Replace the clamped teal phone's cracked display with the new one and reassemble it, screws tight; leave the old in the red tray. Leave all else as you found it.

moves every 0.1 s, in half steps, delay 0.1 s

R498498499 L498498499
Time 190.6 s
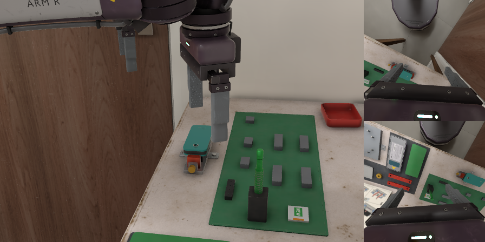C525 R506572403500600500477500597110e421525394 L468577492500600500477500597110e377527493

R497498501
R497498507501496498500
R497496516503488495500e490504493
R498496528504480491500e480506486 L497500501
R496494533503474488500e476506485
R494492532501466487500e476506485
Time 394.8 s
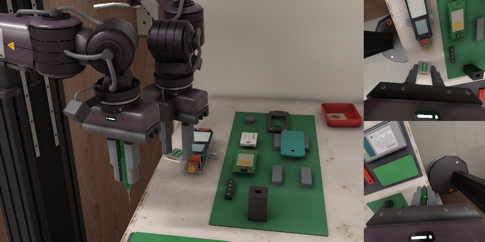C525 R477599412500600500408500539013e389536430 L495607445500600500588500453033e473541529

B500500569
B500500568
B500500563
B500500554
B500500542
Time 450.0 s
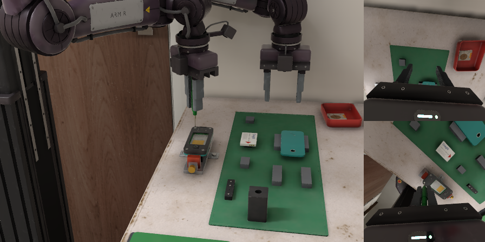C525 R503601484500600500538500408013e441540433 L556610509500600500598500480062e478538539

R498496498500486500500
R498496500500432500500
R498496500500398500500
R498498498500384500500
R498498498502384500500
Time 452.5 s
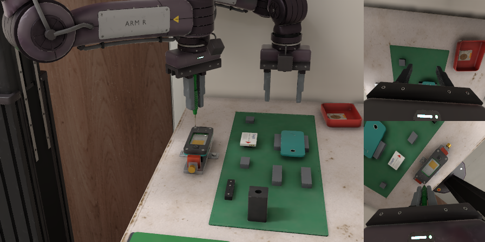C525 R503601484500600500431500427013e444540428 L556610509500600500598500480062e478538539

R498498498500382500500e508498502
R496500498500384500500e502500502
R496498500500382500500e502500500
R498498498500382500500e502500500
R498498498502382500500e502500500
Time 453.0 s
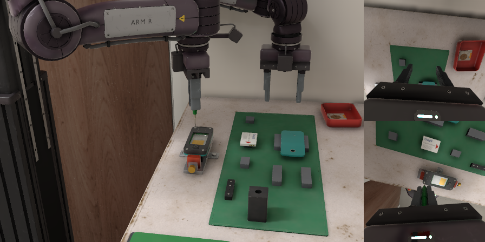C525 R503601484500600500536500407013e445540428 L556610509500600500598500480062e478538539

R498500498502386500500e502502500
R498502498500400500500e508500498
R498504498500420500500e510500496
R498502498500454500500
R498500498500484500500
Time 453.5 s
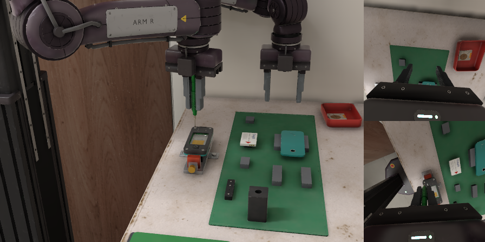C525 R503601484500600500592500462013e446540428 L556610509500600500598500480062e478538539

hold
hold
R496502498500550500500
R496502498500600500500
R496502498500618500500
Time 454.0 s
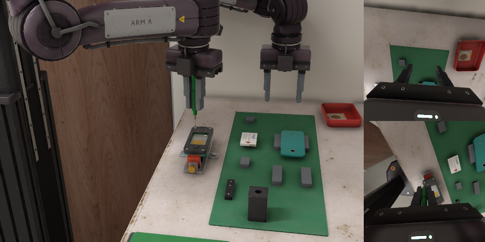C525 R503601484499600500574500432013e443541427 L556610509500600500598500480062e478538539

R496502498500620500500
R496504498500620500500
R496504498500620500500
R496504498500620500500
R496504498500620500500
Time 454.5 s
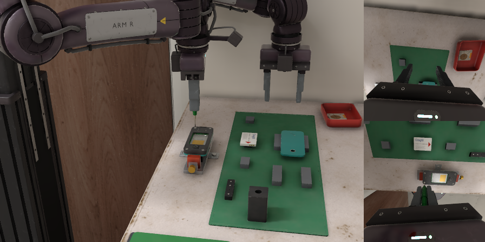C525 R503601484500600500471500404013e438541424 L556610509500600500598500480062e478538539

R496504498500620502500
R496504498500620502500
R496504498500620500500
R496504498500620500500
R496504498500620502500
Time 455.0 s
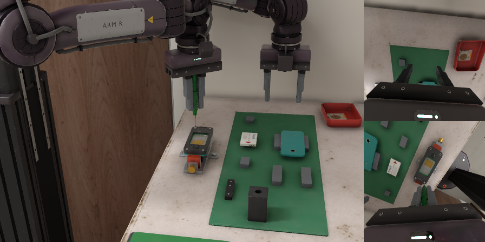C525 R503601484501600500401501485013e436541423 L556610509500600500598500480062e478538539

R498504498500620502500
R496504498500618500500
R496504498500620500500
R496504498500620500500
R496504498500620502500e512500524
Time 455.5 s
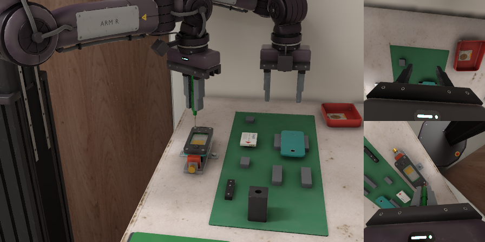C525 R503601484501600500444500583013e437541424 L556610509500600500598500480062e478538539

R498504498500620502500
R496504498500620500500
R496506498500622500500
R496506498500620500500
R496508496500620500500
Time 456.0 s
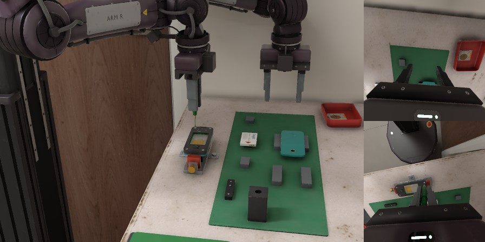C525 R503601484500600500550500586013e441541430 L556610509500600500598500480062e478538539

R496508496500620500500e494496528
R496508496500620500500e490498514
R496508496500620500500e490500510
R496508496500620500500e492502508
R496508496500620502500e492502504
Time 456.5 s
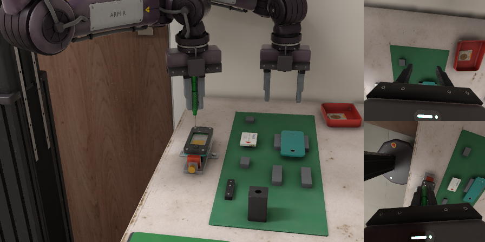C525 R503601484500600500600500492013e441540433 L556610509500600500598500480062e478538539

R496508496500620502500e492500506
R494508498500620500500e492500508
R494508498498620500500e494500506
R496508498500610500500e494500510
R496502498500554500500e498500504
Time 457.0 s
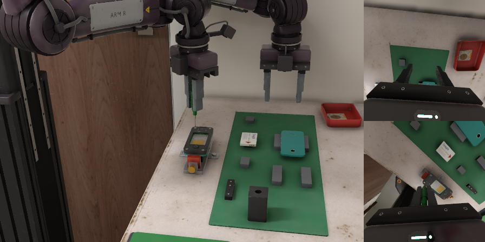C525 R503601484500600500539500408013e441540433 L556610509500600500598500480062e478538539

R498496498500488500500
R498496498500434502500
R498496500500398500500
R498496498502384500500
R496498498502384500500
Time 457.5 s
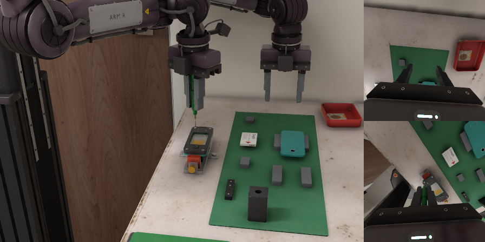C525 R503601484500600500586500449013e440541428 L556610509500600500598500480062e478538539

R498498500502384500500
R500498500500382500500
R498498500500382500500
R498498498502384500500
R496500498502382500500
